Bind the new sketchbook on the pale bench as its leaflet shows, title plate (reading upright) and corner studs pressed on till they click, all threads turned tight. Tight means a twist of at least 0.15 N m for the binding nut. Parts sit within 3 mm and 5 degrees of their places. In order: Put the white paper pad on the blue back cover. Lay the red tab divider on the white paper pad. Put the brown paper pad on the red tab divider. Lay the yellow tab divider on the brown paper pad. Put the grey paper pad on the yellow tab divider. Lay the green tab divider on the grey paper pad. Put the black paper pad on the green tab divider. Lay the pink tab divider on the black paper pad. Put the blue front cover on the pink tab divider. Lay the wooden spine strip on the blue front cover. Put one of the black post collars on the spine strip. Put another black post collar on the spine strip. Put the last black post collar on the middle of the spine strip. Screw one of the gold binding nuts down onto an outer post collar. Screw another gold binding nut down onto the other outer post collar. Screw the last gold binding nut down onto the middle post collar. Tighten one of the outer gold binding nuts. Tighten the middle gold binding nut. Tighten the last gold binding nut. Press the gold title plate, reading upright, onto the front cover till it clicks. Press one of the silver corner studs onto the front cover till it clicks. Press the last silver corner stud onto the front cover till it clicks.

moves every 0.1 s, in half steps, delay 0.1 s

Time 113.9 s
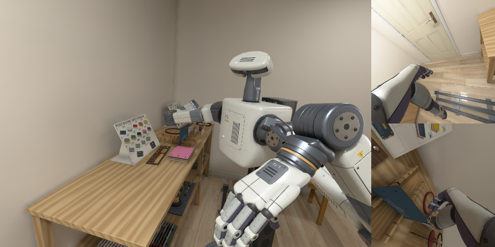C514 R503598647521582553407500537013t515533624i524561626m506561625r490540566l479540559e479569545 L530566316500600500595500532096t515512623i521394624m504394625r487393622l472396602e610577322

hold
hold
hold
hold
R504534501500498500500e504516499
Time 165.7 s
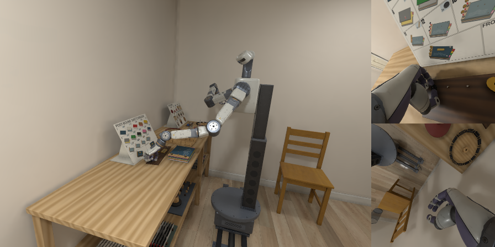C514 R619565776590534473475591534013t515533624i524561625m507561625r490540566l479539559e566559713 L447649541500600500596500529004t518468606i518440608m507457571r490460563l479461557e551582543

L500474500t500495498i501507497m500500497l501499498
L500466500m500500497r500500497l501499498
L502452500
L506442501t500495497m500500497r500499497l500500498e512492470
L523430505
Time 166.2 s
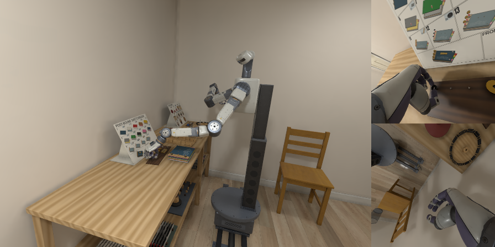C514 R619565776590534473475591534013t515533624i524561625m507561625r490540566l479539559e566559713 L447642541500600500596500529004t518468607i518441608m507457567r490460559l479459554e552582540

L546430511m500499497l500500498
L578448521
L605478527r499499499l500499499
L622498531
L624502530
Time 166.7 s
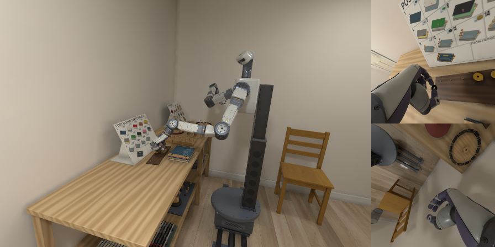C514 R619565776590534473475591534013t515533624i524561625m507561625r490540566l479539559e566559713 L461629545500600500596500529004t518468607i518441608m507456563r490459557l479459552e565583529

L626502534r500499499l500499499
L620504531
L599510526
L573516517
L538512511
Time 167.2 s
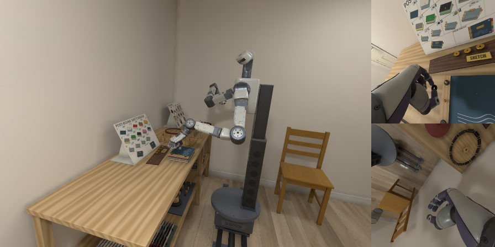C514 R619565776590535473475591534013t515533624i524561625m507561625r490540566l479539559e566559713 L490629552500600500596501529004t518468607i518441608m507456563r490457556l478458551e589586522

L513506504
hold
hold
hold
hold
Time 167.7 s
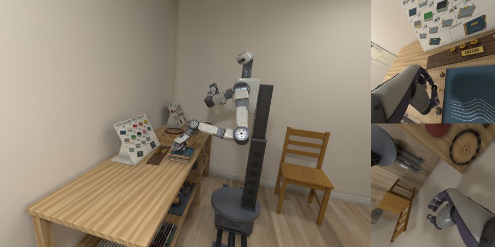C514 R619565776590534473475591534013t515533624i524561625m507561625r490540566l479539559e566559713 L495631554500600500596500529004t518468607i518441608m507456563r490457556l478458551e593587522

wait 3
L500514500
L500528500
L500532502
L500524502
L498514500
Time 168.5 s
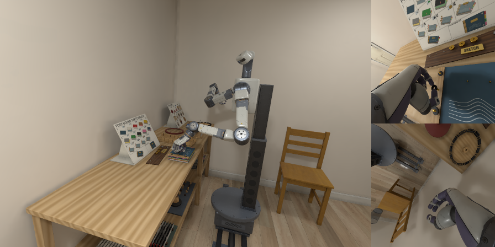C514 R619565776590534473475591534013t515533624i524561625m507561625r490540566l479539559e566559713 L495635554500600500596500529004t518468607i518441608m507456563r490457556l478458551e593588524

L498508500
L498504498
L502504498
L502504500
L502504502
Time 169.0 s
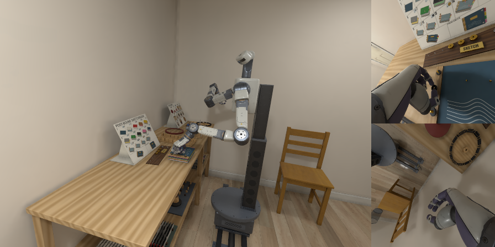C514 R619565776590534473475591534013t515533624i524561625m507561625r490540566l479539559e566559713 L494637554500600500596500529004t518468607i518441608m507456563r490457556l478458551e593588524

L500504502
L500504502
L500504500
hold
hold
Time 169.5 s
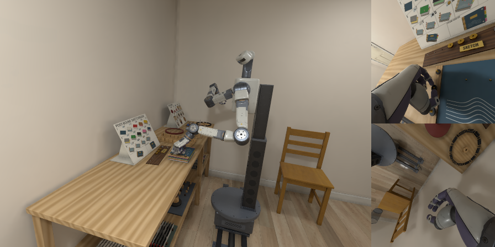C514 R619565776590534473475591534013t515533624i524561625m507561625r490540566l479539559e566559713 L495638554500600500596500529004t517468607i518441608m507456563r490457556l478458551e594589525

hold
L500506502
L500512502t499497498i501505497
Lt500499499i501502499
Lt500501500i500499500
Lt501504500i500497500
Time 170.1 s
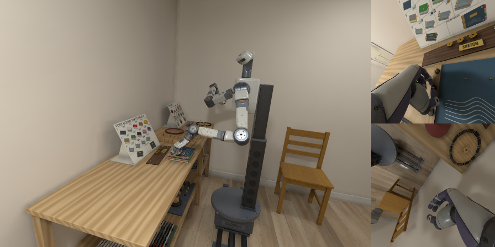C514 R619565776590534473475591534013t515533624i524561625m507561625r490540566l479539559e566559713 L495640554500600500596500529004t517468607i518441608m507456563r490457556l478458551e594589525

Lt500506502i499495500
Lt500503500i499494500m500501505r500500503l500502503
Lm500500506r500501504l501503505
Lm500500506r500502507l501503505
Li500500499m499500506r500501504l501501505
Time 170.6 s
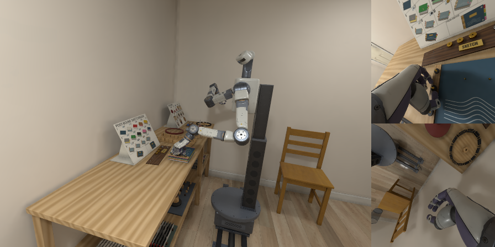C514 R619565776590534473475591534013t515533624i524561625m507561625r490540566l479539559e566559713 L495640554500600500596500529012t517472607i517434608m507456567r490458558l478460553e594589525

L500488500m499501505r500500504
L500472500r500500502l500500503
L500448498m500500502r500500502e491484481
L500436498r500500502
L498450498r500500502
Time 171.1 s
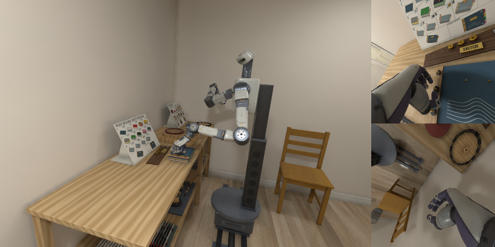C514 R619565776590534473475591534013t515533624i524561625m507561625r490540566l479539559e566559713 L495635554500600500596500529011t517472607i517434608m506457574r490459564l478461559e593588524

L500480502500500500500r500501501
Lr500501501
hold
hold
Lt500501501i500499502m500500501
Lt501507509i499491511m500499512
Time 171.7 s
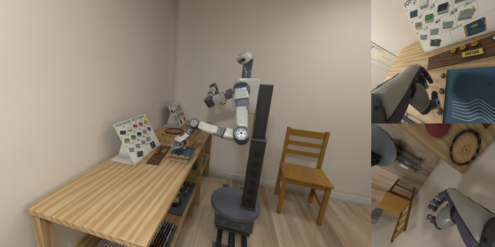C514 R619565776590534473475591534013t515533624i524561625m507561625r490540566l479539559e566559713 L495629554500600500596500529011t517472607i517434608m506457574r490460566l478461559e592586522

Lt501521516i501477517m499488532
Lt500531516i505466514m499460547
Lt498531508i504473506m501441538
Li505487500m501454518
Lt498510498i503495498m501471502
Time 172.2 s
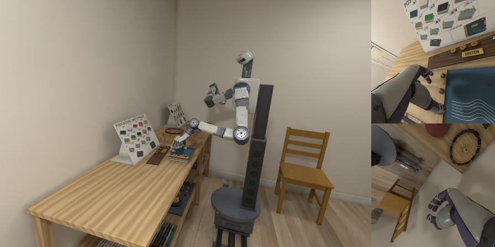C514 R619565776590534473475591534013t515533624i524561625m507561625r490540566l479539559e566559713 L495629554500600500596500529087t517506625i521397625m506411626r490460566l478461559e592586522

hold
hold
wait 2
R498498502500498498500
R497494505499494494500
R493488507501490490500
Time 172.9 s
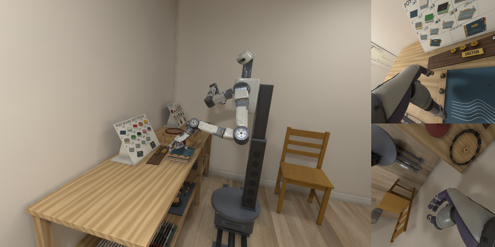C514 R619565776590534474475591534013t515533624i524561625m507561625r490540566l479539559e566559713 L495629554500600500596500529096t516512623i523398626m506394625r490460566l478461559e592586522

R491484509502486484500e509520493
R486480512501480480500e513528492
R480476515498476474500e517532489
R474472516498474470500e514530488
R466470515499470464500e518536485
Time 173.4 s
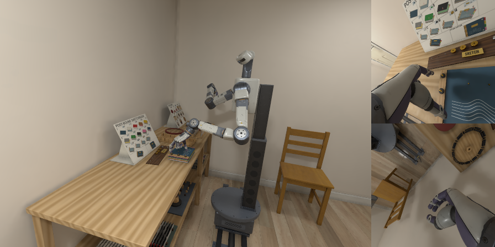C514 R616561779597521487484594531013t515533624i524561625m507561625r490540566l479539559e568563711 L495629554500600500596500529096t516512623i523398626m506394625r490460566l478461559e592586522

R455468513498466458500e521542481
R445468510495462454500e527544478
R440466507494462448500e533548479
R445460500497464438500e546558481
R454452489499470427500e559566487 L500500500
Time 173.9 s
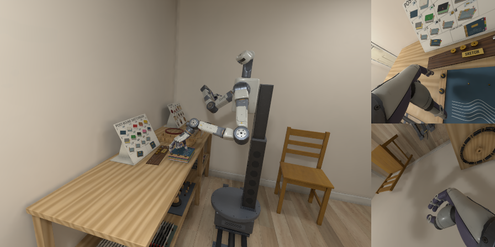C514 R605551783598485516510596527013t515533624i524561625m507561625r490540566l479539559e574573706 L495629554500600500596500529096t516512623i523398626m506394625r490460566l478461559e592586522

R456446478500474421500e573570489
R448450465502476415500e583568490
R434462451501478411500e595566488
R418480435502478407500e603564487
R403500417502480405500e609558484
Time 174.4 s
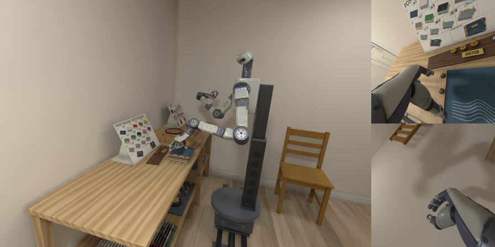C514 R590537778561429536561571535013t515533624i524561625m507561625r490540566l479539559e592590703 L495628554500600500596500529096t516512623i523398626m506394625r490460566l478461559e592586522

R396522400506482404500e615550483
R397546378508484402500e623542482
R405572360512484403500e629534481
R416594339514482405500e630526479
R413592321521472412500e613514485
